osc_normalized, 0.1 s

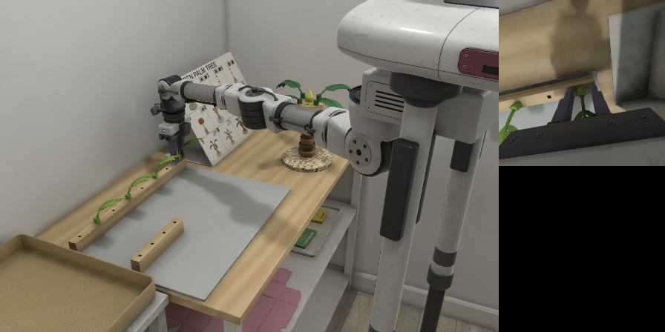R 952 -92 60, -1 -1 -100, 26 -97 0, 32. Base. Camera -159 865 774, 57 -68 -46, -76 -64 -1

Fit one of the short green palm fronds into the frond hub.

[0.000, 0.000, 0.000, 0.000, 0.000, 0.000, 1.00, 0.000, 0.000, 0.000]
